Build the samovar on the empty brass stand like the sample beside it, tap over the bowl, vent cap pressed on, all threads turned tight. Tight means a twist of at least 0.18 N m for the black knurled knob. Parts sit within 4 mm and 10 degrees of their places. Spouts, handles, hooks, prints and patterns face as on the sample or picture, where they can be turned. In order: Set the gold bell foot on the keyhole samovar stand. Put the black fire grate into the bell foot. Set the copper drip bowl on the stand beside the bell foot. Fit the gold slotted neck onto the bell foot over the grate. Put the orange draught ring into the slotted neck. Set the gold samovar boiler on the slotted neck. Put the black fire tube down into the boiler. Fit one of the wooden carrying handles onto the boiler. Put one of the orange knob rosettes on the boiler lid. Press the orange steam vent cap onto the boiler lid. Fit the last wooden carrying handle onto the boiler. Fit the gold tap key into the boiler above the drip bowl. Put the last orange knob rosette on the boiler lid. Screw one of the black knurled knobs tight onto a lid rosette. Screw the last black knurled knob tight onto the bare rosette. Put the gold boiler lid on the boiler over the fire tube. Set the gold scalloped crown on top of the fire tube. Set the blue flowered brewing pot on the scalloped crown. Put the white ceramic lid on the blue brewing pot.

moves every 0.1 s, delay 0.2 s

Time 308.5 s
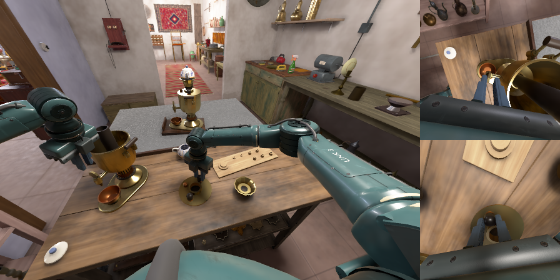C537 R489627348499600500572500431025e558554324 L400585328476597505520500598015e376540261 E486538

R500503500500551500500e499501500
R500503500500552500500
R500503500500551499500
R500503500500551499500
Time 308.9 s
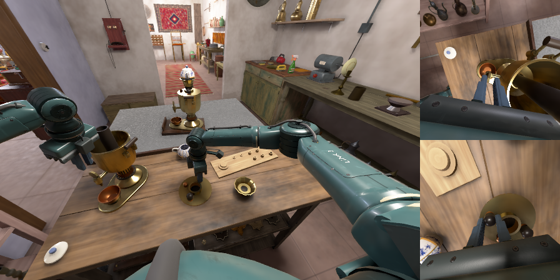C537 R489627348499600500502500400025e558555324 L400585328476597505520500598015e376540261 E486538

R500503500500552500500
R500503500500551500500e501503499
R500503500500551500500
R500503500500552500500
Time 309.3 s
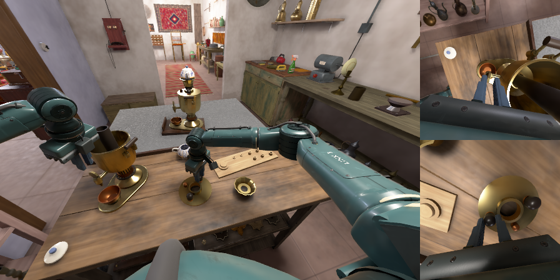C537 R489627348499600500431499427025e558557324 L400585328476597505520500598015e376540261 E486538

R500503500500552500500
R500503499500552499500e500503499
R500503499500551499500
R500503499500551499500
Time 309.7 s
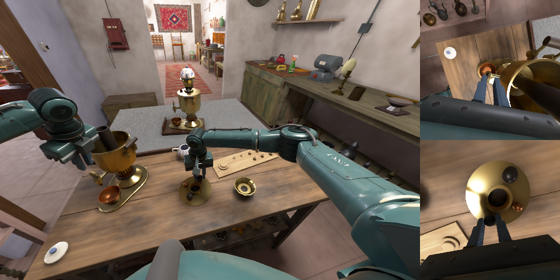C537 R489627348499600500400499497025e558559323 L400585328476597505520500598015e376540261 E486538

R500503499500552500500e500505499
R500503499500551500500
R500503499500551500500
R500503499500552500500e499505499
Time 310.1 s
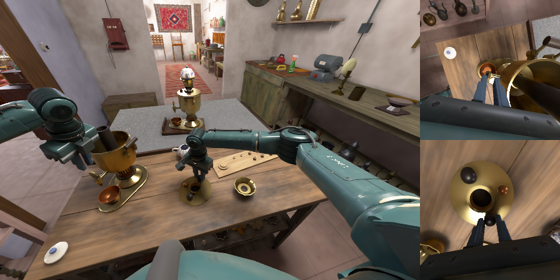C537 R489627348499600500427499568025e559561323 L400585328476597505520500598015e376540261 E486538

R500503499500548500500
R500503499500530500500
hold
hold
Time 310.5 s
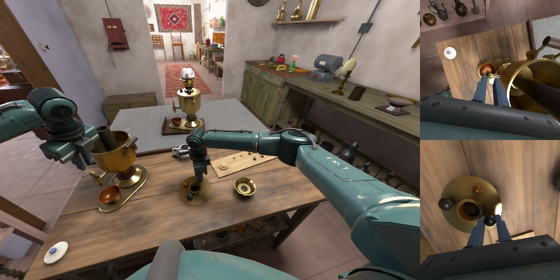C537 R489627348499600500490500600025e559562322 L400585328476597505520500598015e376540261 E486538

hold
R500502499499500500510
R500501499499496500508
R500500500500478500500
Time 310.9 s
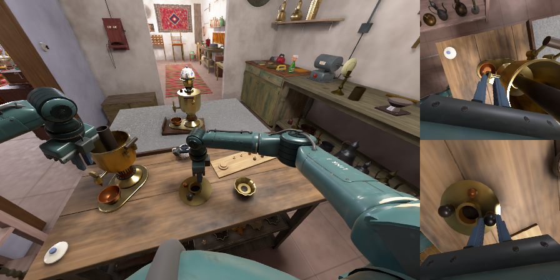C537 R489627348499600500494500600028e559563322 L400585328476597505520500598015e376540261 E486538

R500499500500459500500
R500500500500450500500e499493502
R499500500500448501500
R499499501500449501500
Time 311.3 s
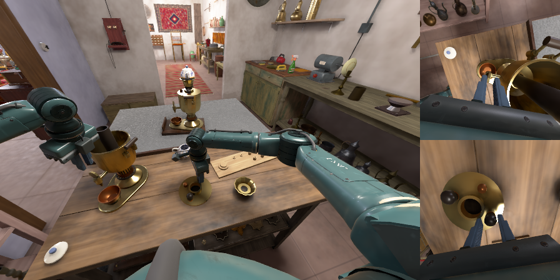C537 R489627348500600500445500583033e558561323 L400585328476597505520500598015e376540260 E486538

R500500500500449500500
R500500500500449500500e498493502
R500500500500448500500
R500499501500448500500
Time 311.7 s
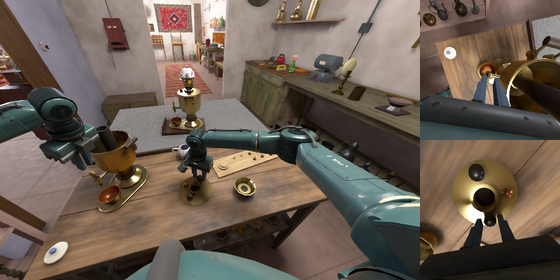C537 R489627348499600500402500520033e558559323 L400585328476597505520500598015e376540260 E486538

R500500500500449500500
R500500500500449500500
R500500500500449500500e500495501
R500500500499448500500
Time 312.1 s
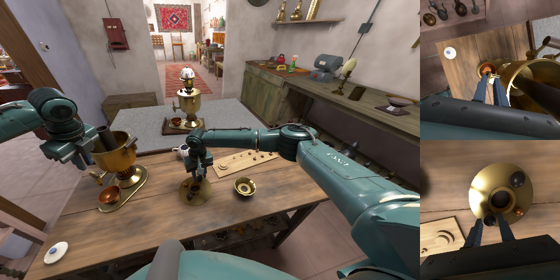C537 R489627348500600500416500445033e558558323 L400585328476597505520500598015e376540260 E486538

R500500500499448500500
R500501500500449500500e499495501
R500500500500449501500
R500499500500449501500
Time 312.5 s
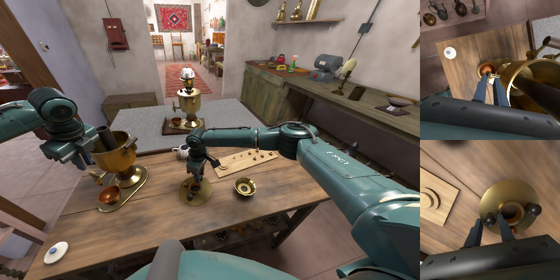C537 R489627348500600500480500402033e558556324 L400585328476597505520500598015e376540260 E486538

R501500501500448500500
R500500501500448500500
R500500500500449500500e499495501
R500500500500449500500
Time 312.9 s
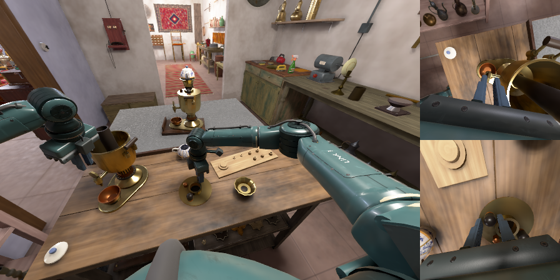C537 R489627348499600499555500417033e558556324 L400585328476597505520500598015e376540260 E486538

R500500500500448500500
R500500500500449500500
R500500500500449500500e501496500
R500500500500448501500
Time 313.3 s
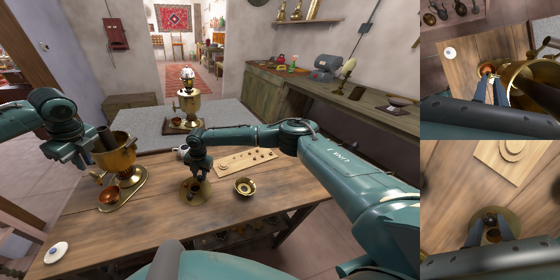C537 R489627348500600500598500480033e557554324 L400585328476597505520500598015e376540260 E486538

R500500500500448501500
R500500500500449500500
R500500500500453500500e498496501
R500500500500470500500
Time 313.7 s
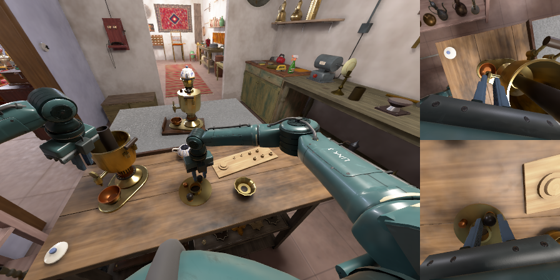C537 R489627348499600500583501555033e557554324 L400585328476597505520500598015e376540260 E486538

hold
hold
R500500500500500500467
hold
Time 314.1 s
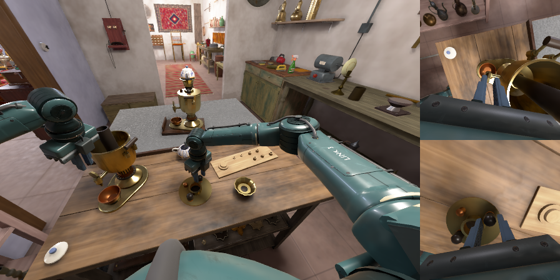C537 R489627348499600500566500575033e557552325 L400585328476597505520500598015e376540260 E486538

hold
hold
R500500500500504500500
R500501500500523500500
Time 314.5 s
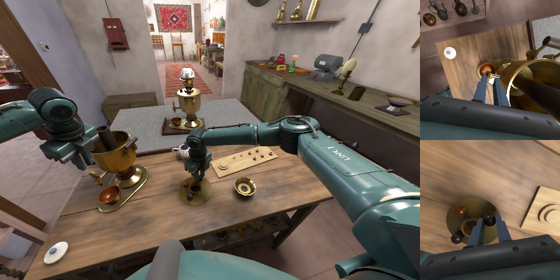C537 R489627348499600500566500575025e557553325 L400585328476597505520500598015e376540260 E486538

R500501500500542500500
R500502500500550500500e499502500
R500502500500552500500
R500502500500551500500
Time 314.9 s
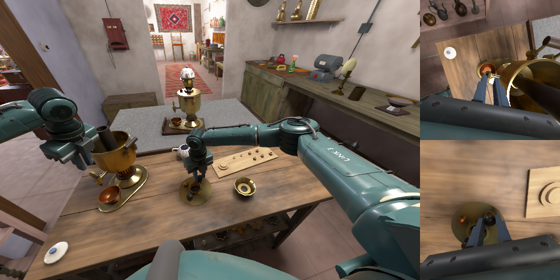C537 R489627348499600500595501532025e557553324 L400585328476597505520500598015e376540261 E486538

R500502500500551500500e500502500
R500502500500552500500
R500502500500552500500
R500502500500551499500
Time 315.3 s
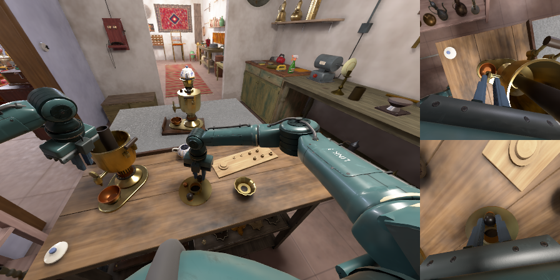C537 R489627348499600500589501455025e558554324 L400585328476597505520500598015e376540261 E486538

R500502500500551499500e500501499
R500502500500551500500
R500502500500552500500
R500502500500552500500e499503500
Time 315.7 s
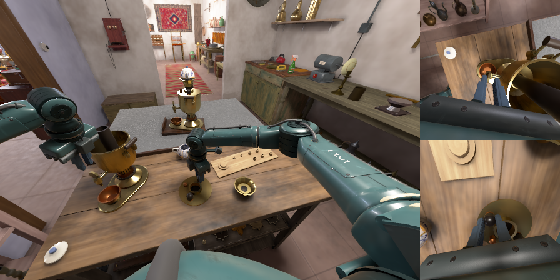C537 R489627348499600500532500405025e558556324 L400585328476597505520500598015e376540261 E486538

R500502500500551500500
R500502500500551500500
R500502500500552500500
R500502500500552500500e499501500
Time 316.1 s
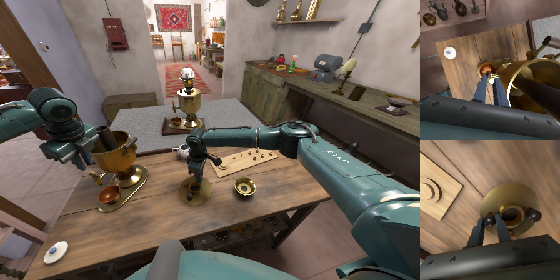C537 R489627348499600500456500410025e558557324 L400585328476597505520500598015e376540261 E486538

R500502500500551500500
R500502499500551500500
R500502499500552499500
R500502499499551499500e499504499
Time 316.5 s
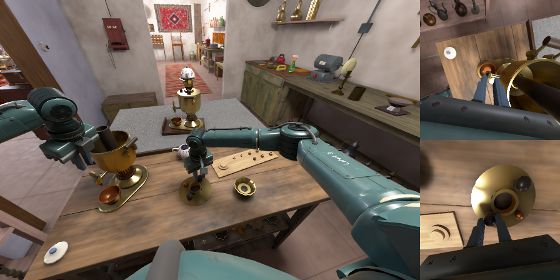C537 R489627348499600500405499468025e558558323 L400585328476597505520500598015e376540261 E486538

R500502499500551500500
R500502499500551500500
R500502499500552500500e499504499
R500502499499551500500
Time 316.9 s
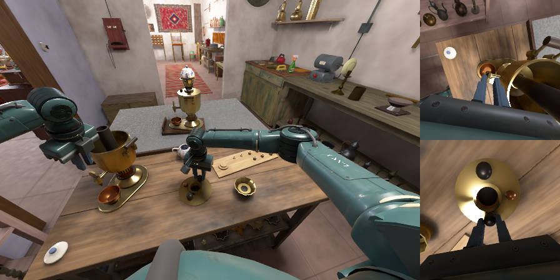C537 R489627348499600500410499544025e559560323 L400585328476597505520500598015e376540261 E486538

R500502499499551500500
R500502499500551499500
R500502499500548499500e499504499
R500502499499530500500
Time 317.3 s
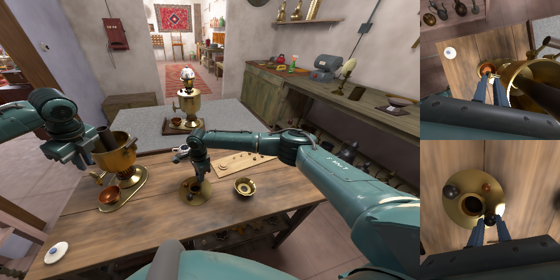C537 R489627348499600500467500595025e559563322 L400585328476597505520500598015e376540261 E486538

R500502499499510500500
hold
hold
R500501499500500500510
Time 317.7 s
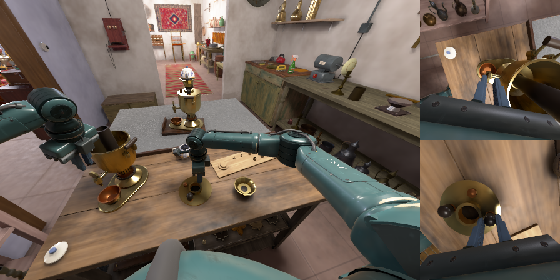C537 R489627348499600500494500600025e559563322 L400585328476597505520500598015e376540261 E486538

R500500499500496500508
R500499500499478500500
R500499500499458500500
R500500500500450500500e499493502
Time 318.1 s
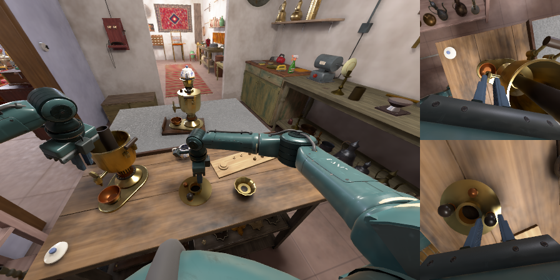C537 R489627348499600500480500598033e559563322 L400585328476597505520500598015e376540260 E486538

R499500500500449500500
R499499500500449500500
R500500500500449501500
R500500501500448501500e500494502
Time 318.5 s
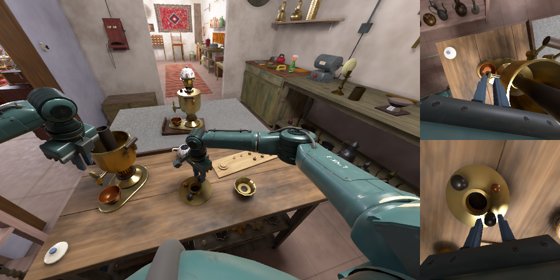C537 R489627348500600500418500557033e558561323 L400585328476597505520500598015e376540260 E486538

R500500500500448500500
R500499500500448500500
R500500500500449500500
R500500500500449500500e499495501
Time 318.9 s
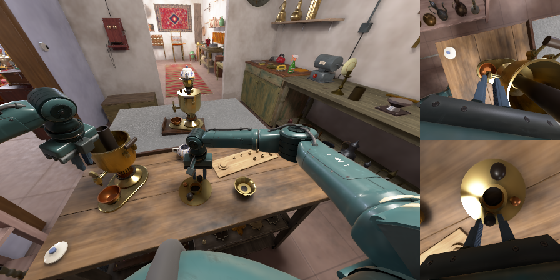C537 R489627348499600500402499481033e558558323 L400585328476597505520500598015e376540260 E486538

R500500500500448500500
R500500500500448500500
R500500500500449500500
R500500500500449500500e499496501
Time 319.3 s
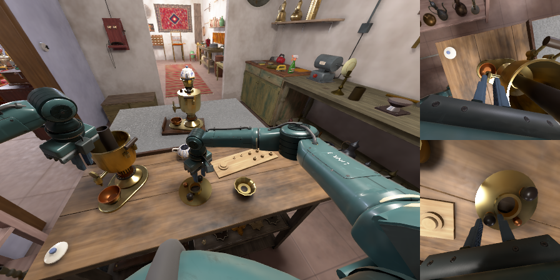C537 R489627348499600500444500417033e558557324 L400585328476597505520500598015e376540261 E486538

R500500500500449500500
R500500500500449500500
R500500500500448500500e499495501
R500500500500448500500
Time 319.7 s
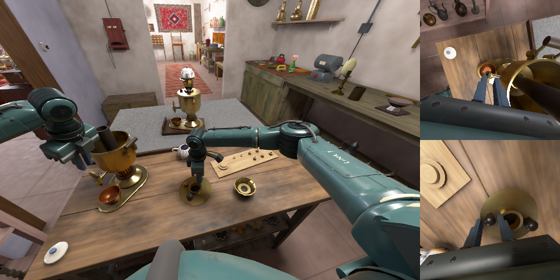C537 R489627348499600500519500402033e558556324 L400585328476597505520500598015e376540260 E486538

R500500501500449500500
R500500500500449500500
R500500500500448500500
R500500500500449500500e499495501
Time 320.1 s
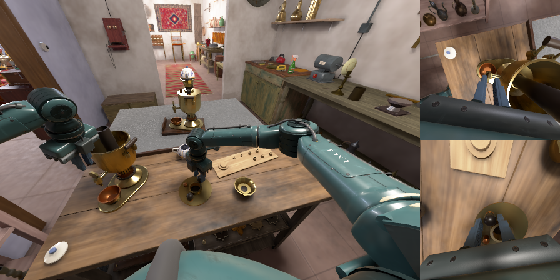C537 R489627348499600500583500444033e558555324 L400585328476597505520500598015e376540260 E486538

R500500500500449500500
R500500500500449500500
R500500501500449500500
R500500501500448500500e498495501
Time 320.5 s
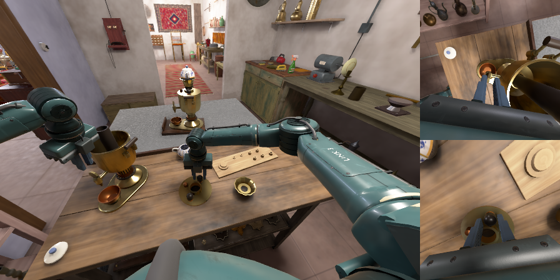C537 R489627348499600500598501519033e557553324 L400585328476597505520500598015e376540260 E486538

R500500500500452500500
R500500500500471500500
R501500500500490500500
hold
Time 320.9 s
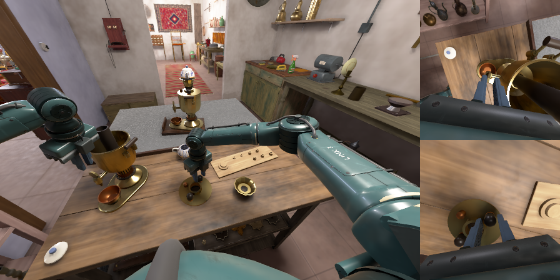C537 R489627348500600500567500574033e557552325 L400585328476597505520500598015e376540261 E486538

R500500500500500500467
hold
hold
hold
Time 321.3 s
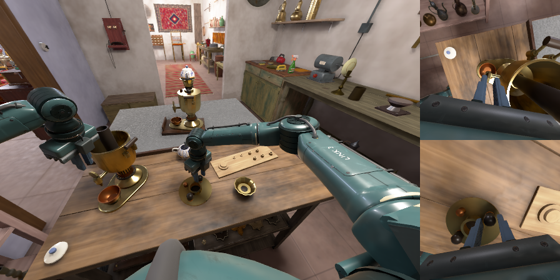C537 R489627348500600500566500575026e557552325 L400585328476597505520500598015e376540260 E486538

R500500500500504500500
R500501500500522500500
R500501500500542500500
R500502499500549500500
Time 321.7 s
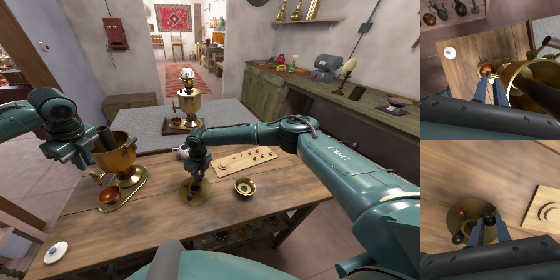C537 R489627348500600500576500565024e557553325 L400585328476597505520500598015e376540261 E486538

R500502499500548500500e500500500
R500502499500547500500
R500502499500547500500
R499502499500547500500
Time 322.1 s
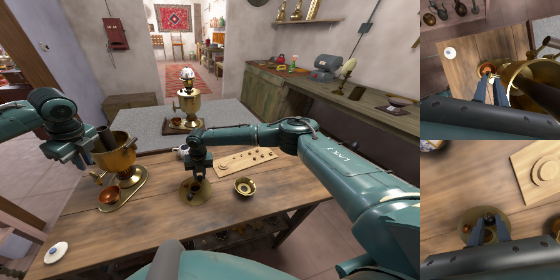C537 R489627348500600500600500497024e557553324 L400585328476597505520500598015e376540261 E486538

R499502499500547500500
R499502499500547500500e499501500
R500502499500547500500
R500502499500547500500
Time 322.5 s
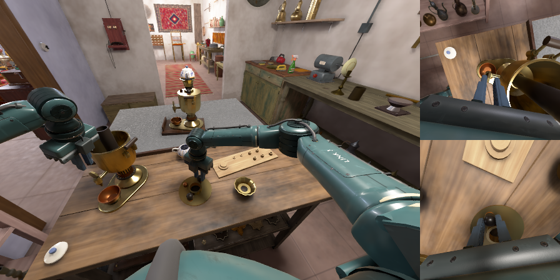C537 R489627348500600500573500432024e557555324 L400585328476597505520500598015e376540261 E486538

R500502500500547500500
R499502500500547500500e501502499
R499502500500547500500
R499503500500546500500
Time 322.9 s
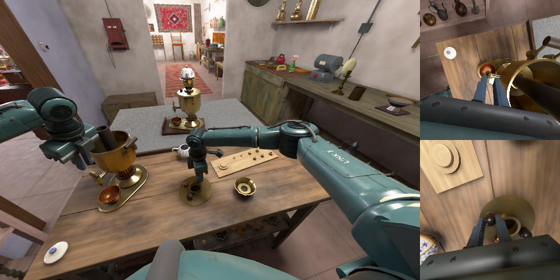C537 R489627348500600500511500401024e558556324 L400585328476597505520500598015e376540261 E486538

R500504500500545500500e501503499
R500505500500544500500e501503499
R500505500500543500500e501504499
R500506500500544500500e500505499
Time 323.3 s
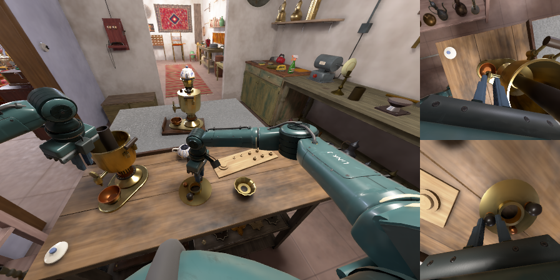C537 R489627348499600500445499416024e558557324 L400585328476597505520500598015e376540261 E486538

R500507500500544499500
R500508500500544499500
R500509500500544500500
R500509500500544500500
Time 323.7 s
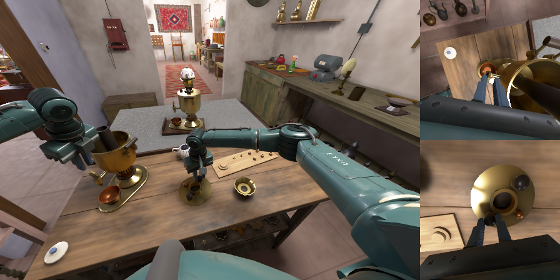C537 R489627348499600500405499468024e558559324 L400585328475597505520500598015e376540261 E486538

R500510500500543500500e499505499
R500510499500538500500
R500510499500532499500
R502510499499528499500
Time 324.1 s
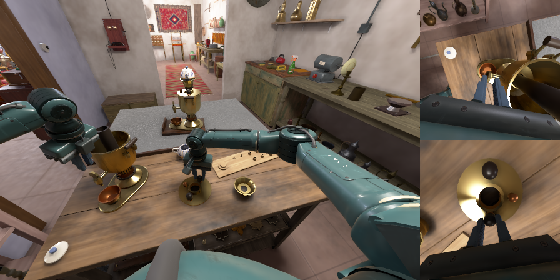C537 R488627348499600500405499530025e558560323 L400585328476597505520500598015e376540261 E486538

R503510499499526499500
R503510499499517499500
hold
hold
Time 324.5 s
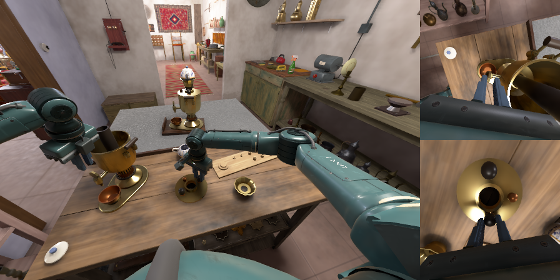C537 R488627349499600500421499561025e558561323 L400585328476597505520500598015e376540261 E486538

R502505499
R502501499499501499510
R502500499
hold
R500499500
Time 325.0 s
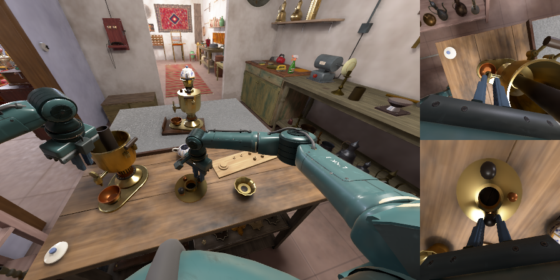C537 R489627348499600500421500562032e558561322 L400585327476597505520500598015e376540260 E486538

R500499500 L501501500500501500540
R500495500 L505503497500503500540
R500490500 L511505493499506499540
R502484499500500501500 L521508489499511498540
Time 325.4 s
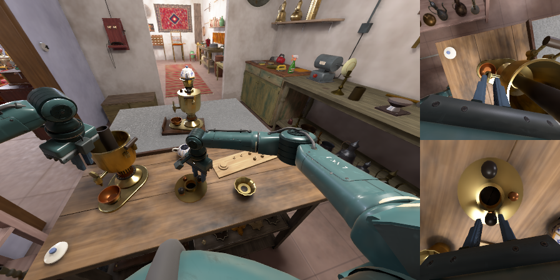C537 R489627348500600499421500562035e558561323 L400585327476597506522500598024e376540260 E486538

R505480499499500501500e510488502 L531512486499516497532
R517479497497501502500e521488501 L542515485499521497500
R530482493496502503500e535492497 L548517486498523496500
R540489491495503504500e545496492 L552517490497524496500
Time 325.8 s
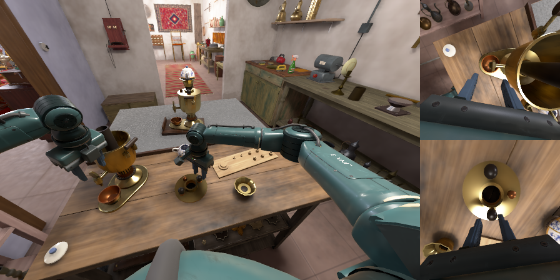C537 R491619347498600499421500562035e564557323 L411589322480598509540500591060e376542260 E486538

R545496490495503504540 L553517494497525497500
R546501490494503504540 L553517498497525497500
R546503490494503505540 L552517501497524496500
R546504490495503505540 L551518506497524497500e526506529
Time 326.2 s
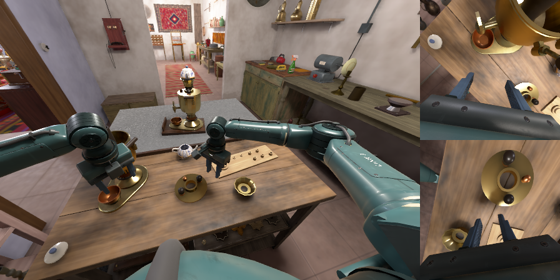C537 R509615343492599492424499565044e584556318 L434597318488599511571501570070e382547269 E486538

R545503491495503504540 L551518510497525498500e532507531
R540502492495503503540 L550518515496525498500e534510529
R532501493496502503532 L547521518496524498500
R522500495497501502500 L542522524496524498500
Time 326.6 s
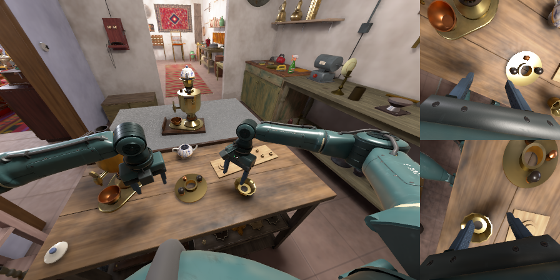C537 R528616339485598485427499569080e602555307 L457605322496600508592501538070e396550282 E486538

R513500497498501501500 L537523528496524499500
R505500499 L528522530497522499500
L519520528498519500500
R500500500 L510515522499513500500
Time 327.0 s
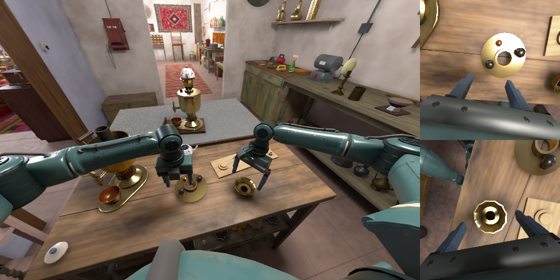C537 R537617337481597482429500570108e607554303 L475615332500600502600500502070e414555292 E486538

L504509514500507500500
L501504507500503500500
hold
L499500501
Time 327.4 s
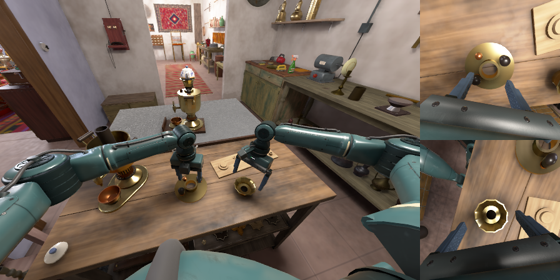C537 R537616337482597482429500570108e607554303 L479620340500600500599500485070e422557294 E486538

hold
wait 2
L499504500
L498508500
L498514500
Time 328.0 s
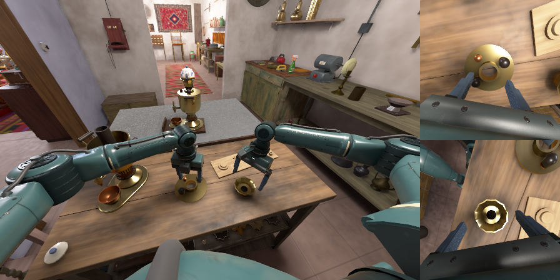C537 R537617337482597482429500570108e607554303 L479621341500600500599500485070e421557294 E486538

L499518501
L500520500
L500519500
L500515500501500500500
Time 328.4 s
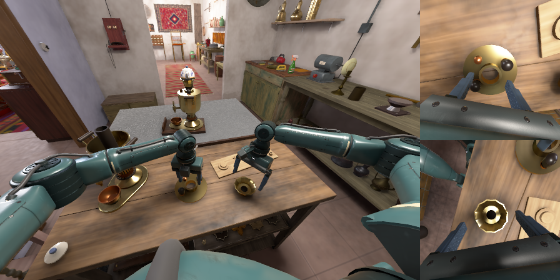C537 R537617337482597482429500570108e607554303 L479627341500600500599500485070e422561293 E486538

L500510500
L500505500
hold
hold
